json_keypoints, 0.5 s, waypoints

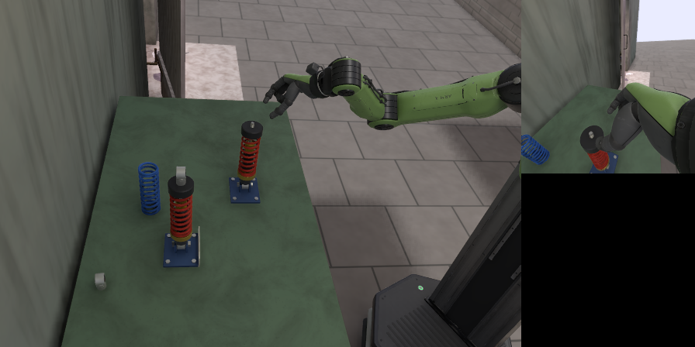R 533 -523 295, 59 -19 -78, -31 -95 0, 33, tips 15 13 124, 15 80 126, 6 43 74, -10 40 65. Base. Camera 1123 253 916, -46 -60 -66, -85 52 11
{"arm": {"points": [461.8, -499.7, 389.2, 541.2, -497.6, 295.4, 524.7, -548.4, 295.5], "thumb": [14.8, 13.1, 124.3], "index": [15.3, 79.9, 125.5], "middle": [6.2, 43.2, 73.9], "ring": [-9.9, 40.2, 65.4]}, "base": [0.0, 0.0, 0.000]}

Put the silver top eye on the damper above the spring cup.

{"arm": {"points": [458.7, -500.4, 390.1, 538.6, -498.4, 296.7, 522.2, -548.8, 296.6], "thumb": [15.4, 13.6, 124.2], "index": [15.2, 80.3, 125.6], "middle": [6.2, 43.2, 74.9], "ring": [-9.9, 40.2, 66.3]}, "base": [17.0, 0.3, 0.037]}
